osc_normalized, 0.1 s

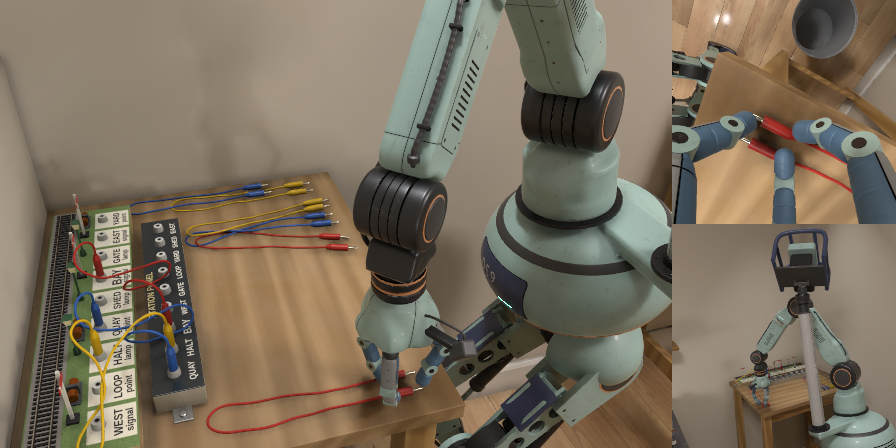R 332 254 27, -4 0 -100, 100 -3 -4, 30, tips 0 -34 147, 15 8 146, -15 9 146. Base. Camera 557 744 612, -24 -80 -55, -96 29 0

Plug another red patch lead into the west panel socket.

[0.001, -0.002, -0.017, 0.000, 0.000, 0.000, 0.58, 0.000, 0.000, 0.000, 0.000, 0.000, 0.000, 0.000, 0.000, 0.000, 0.000, 0.000, 0.000]
